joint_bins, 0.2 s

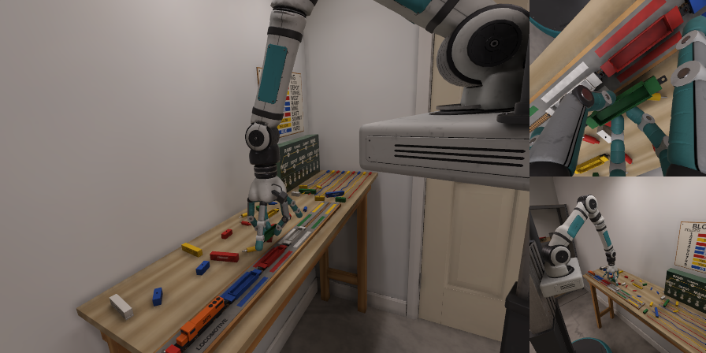R joints -30 41 120 1 19 10, 433 218 56, 0 0 -100, 95 32 0, 22, tips 0 -18 147, 104 -34 137, 11 16 146, -12 16 146, -104 -34 136. Torso joints 822. Base. Camera -109 619 370, 78 -57 -24, -60 -79 -9

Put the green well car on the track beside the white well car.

155 124 139 128 121 100 11 128 128 128 128 128 128 128 128 128 128 128 128 128 128 128 128 128 128 128
